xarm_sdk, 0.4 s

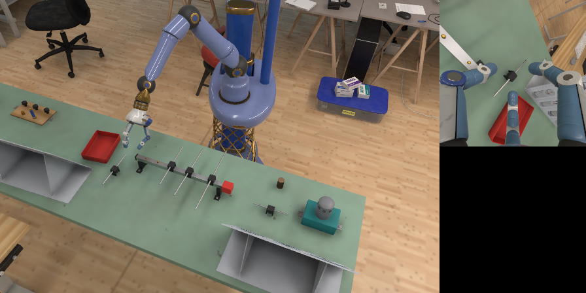R 517 -398 157, 66 -20 -72, 8 -94 33, 54, tips 0 -34 146, 30 18 147, -31 18 147. Base. Camera 1473 52 1249, -67 -6 -74, -10 100 1
arm.set_servo_cartesian([517.0, -398.2, 156.6, 155.2, -37.0, 20.2])
arm.set_gripper_position(323)
arm.move_thumb(0.0, -34.5, 146.3)
arm.move_index(30.3, 17.7, 146.9)
arm.move_middle(-30.7, 17.9, 146.9)
base.move(0.0, 0.0, 0.0)

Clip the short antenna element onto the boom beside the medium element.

arm.set_servo_cartesian([507.1, -472.7, 121.8, 155.1, -37.2, 20.7])
arm.move_thumb(0.0, -34.8, 146.2)
arm.move_index(30.9, 17.8, 146.9)
arm.move_middle(-30.5, 18.1, 147.1)
base.move(0.0, -0.1, 0.0)
